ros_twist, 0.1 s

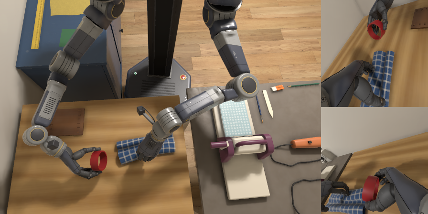R 640 -205 84, -28 81 -52, 95 14 -29, 68, tips 15 6 125, 22 90 126, 4 88 125, -13 83 122, -28 85 109. L 551 -20 48, -22 1 -98, -83 53 19, 84, tips 15 3 124, 21 -96 125, 4 -96 125, -13 -97 122, -28 -97 106. Base. Camera 714 11 939, -35 1 -94, -8 100 4

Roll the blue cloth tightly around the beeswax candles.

right_twist: {linear: {x: 0.000, y: 0.000, z: 0.000}, angular: {x: 0.00, y: 0.00, z: 0.00}}
right_gripper: {position: 0.053}
right_thumb: {thumb_x: 0.000, thumb_y: 0.000, thumb_z: 0.000}
right_index: {index_x: 0.000, index_y: 0.000, index_z: 0.000}
right_middle: {middle_x: 0.000, middle_y: 0.000, middle_z: 0.000}
right_ring: {ring_x: 0.000, ring_y: 0.000, ring_z: 0.000}
right_little: {little_x: 0.000, little_y: 0.000, little_z: 0.000}
left_twist: {linear: {x: -0.124, y: -0.042, z: -0.003}, angular: {x: 0.00, y: 0.00, z: 0.00}}
left_gripper: {position: 0.085}
left_thumb: {thumb_x: 0.000, thumb_y: 0.000, thumb_z: 0.000}
left_index: {index_x: 0.000, index_y: 0.000, index_z: 0.000}
left_middle: {middle_x: 0.009, middle_y: 0.003, middle_z: 0.006}
left_ring: {ring_x: 0.000, ring_y: 0.000, ring_z: 0.000}
left_little: {little_x: 0.000, little_y: 0.000, little_z: 0.000}
cmd_vel: {linear: {x: 0.000, y: 0.000}, angular: {z: 0.00}}
